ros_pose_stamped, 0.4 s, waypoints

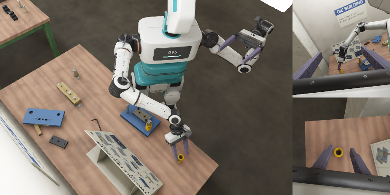R 619 -7 99, 49 19 -85, 36 -93 0, 57. L 282 251 491, 51 -85 -15, -85 -47 -22, 128. Base. Camera 964 -344 1283, -52 15 -84, 16 98 7
right_pose: {position: {x: 0.6186, y: -0.0074, z: 0.0987}, orientation: {x: -0.946, y: -0.177, z: -0.268, w: 0.049}}
right_gripper: {position: 0.0572}
left_pose: {position: {x: 0.2822, y: 0.2514, z: 0.4907}, orientation: {x: 0.614, y: -0.445, z: 0.600, w: 0.256}}
left_gripper: {position: 0.1280}
base: {forward: 0.0000, left: 0.0000, turn_left: 0.000}

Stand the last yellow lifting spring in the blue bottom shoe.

right_pose: {position: {x: 0.6198, y: -0.0004, z: 0.0971}, orientation: {x: -0.942, y: -0.191, z: -0.271, w: 0.052}}
left_pose: {position: {x: 0.2820, y: 0.2512, z: 0.4909}, orientation: {x: 0.614, y: -0.446, z: 0.600, w: 0.256}}
